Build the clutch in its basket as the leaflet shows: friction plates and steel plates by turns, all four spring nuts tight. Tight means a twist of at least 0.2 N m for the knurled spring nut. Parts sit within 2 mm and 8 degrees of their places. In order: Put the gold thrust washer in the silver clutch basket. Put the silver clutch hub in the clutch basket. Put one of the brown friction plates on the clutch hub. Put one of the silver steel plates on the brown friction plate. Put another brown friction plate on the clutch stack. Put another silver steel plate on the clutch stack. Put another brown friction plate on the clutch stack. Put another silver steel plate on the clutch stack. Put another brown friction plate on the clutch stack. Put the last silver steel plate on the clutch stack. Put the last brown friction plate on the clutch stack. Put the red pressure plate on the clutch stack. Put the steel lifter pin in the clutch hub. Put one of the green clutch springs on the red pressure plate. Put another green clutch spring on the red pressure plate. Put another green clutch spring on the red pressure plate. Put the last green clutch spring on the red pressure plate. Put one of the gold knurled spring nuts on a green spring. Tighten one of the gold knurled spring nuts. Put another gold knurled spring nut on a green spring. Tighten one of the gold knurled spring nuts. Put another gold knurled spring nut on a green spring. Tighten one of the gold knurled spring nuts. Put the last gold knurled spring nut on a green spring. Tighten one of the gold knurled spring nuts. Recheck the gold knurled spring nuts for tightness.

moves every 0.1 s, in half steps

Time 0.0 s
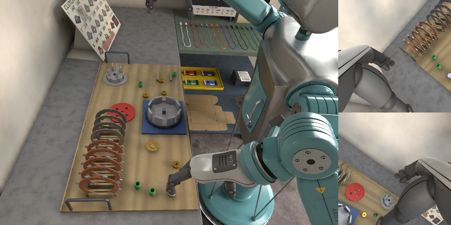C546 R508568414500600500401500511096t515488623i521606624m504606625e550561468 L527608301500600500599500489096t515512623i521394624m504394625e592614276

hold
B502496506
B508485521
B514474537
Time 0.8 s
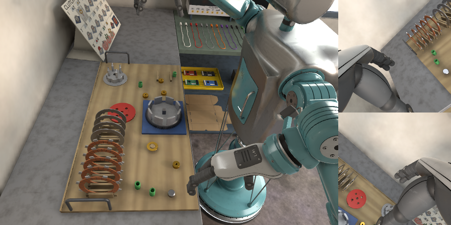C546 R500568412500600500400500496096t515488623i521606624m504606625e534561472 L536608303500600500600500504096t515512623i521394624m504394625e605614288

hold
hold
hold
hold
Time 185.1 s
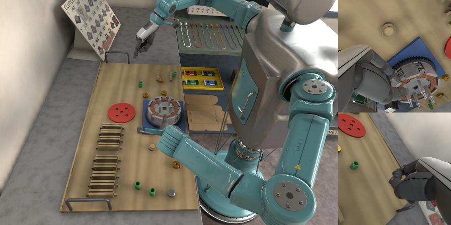C546 R486645482499600499413499450000t533578595i528606624m505540564e559599546 L510651384495510599488401509004t515467625i516440626m507456574e568611296

R524500460495476504500i501504497 L499444480495506504500
R530500448493470503500i500504497 L498450476492510509500
R533500442493466503500i500504497 L497466471486516514500
R534500440493464503500i500504497 L496482470482522519500
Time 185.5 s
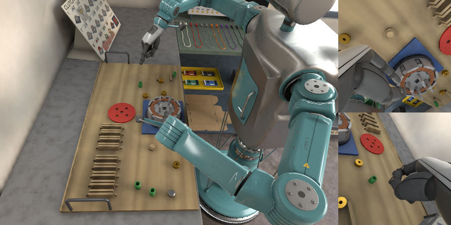C546 R492645471497600495427494432000t533578595i528606624m505540564e558600545 L510642378503518598497402518004t515467625i516440626m507456574e569606295

R532500438491464505500i501504497 L495492471481526521500
R532502438491464505500i501504497 L495496471479526522500
R534500440491464505500i501504497 L495496471479524522500
R535500438493464503500i500504497 L496496470479524522500
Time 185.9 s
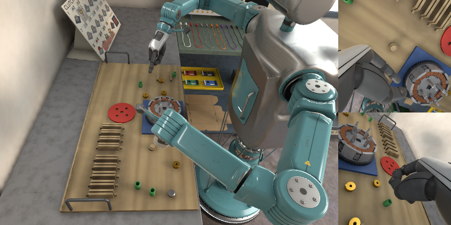C546 R500645458496599488448487416000t533578595i528606624m505540564e555602543 L510641372516534593517407531004t515467625i516440626m507456574e568604295

R535500438493464503500i500504497 L496496470479526522500
R534500440491464505500i500504497e477508480 L496498470478526520500
R532502441491466505500i501504497e474506477 L497498471478524520500
R532506441494466505500i501504497 L497496471479524522500
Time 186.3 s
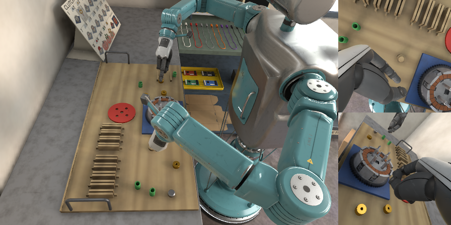C546 R506645446496598482469482407000t533578595i528606624m505540564e550604539 L509641366525550583536415540004t515467625i516440626m507456574e568602295

R532514441493466503500i501504497 L497496471479526522500
R527526447493468503500 L497496471479526522500
R521544460494476502500 L499498473479524522500
R514548473497484503500i500504497 L499498473479524522500
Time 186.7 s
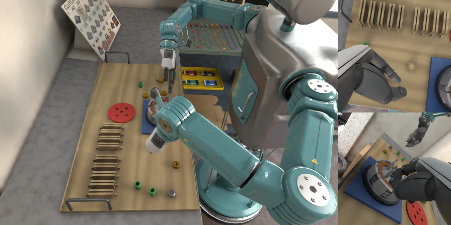C546 R512651435498597477491477403000t533578595i528606624m505540564e545610533 L509641359530566569557430543004t515467625i516440626m507456574e569600294

R507542487i500504497 L499496473479524522500
R502528496 L499496473478526520500
R500512500i501504497 L499498473478526520500
R500502500i501504497 L499498473479524522500
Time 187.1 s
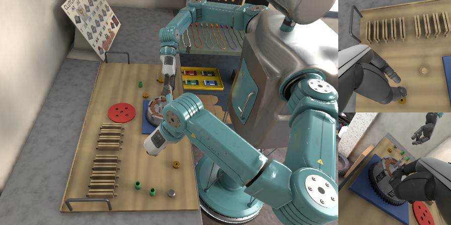C546 R513657433498597476495476403000t533578595i528606624m505540564e544613532 L509641351529582549576449540004t515467625i516440626m507456574e571599293

Ri501504497 L500498472479524522500
L500496472479526522500
L499498473479526522500
L499498473479524522500
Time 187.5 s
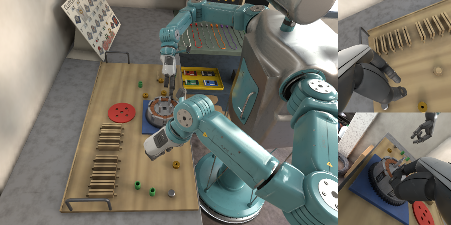C546 R513657433498597476494476403000t533578595i528606624m505540564e544613532 L508641344522593530590469530004t515467625i516440626m507456574e576598291

L501500473479524522500
L503504472479524522500
L503510472481524521500
L501514473479524519500
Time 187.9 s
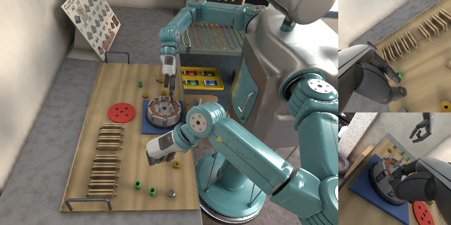C546 R513657433498597476494476403000t533578595i528606624m505540564e544613532 L508643338511599512598487517004t515467625i516440626m507456574e582599289

L500518474479524519500
L501516479484520518500
L503510485489514512500
L502506490493508508500
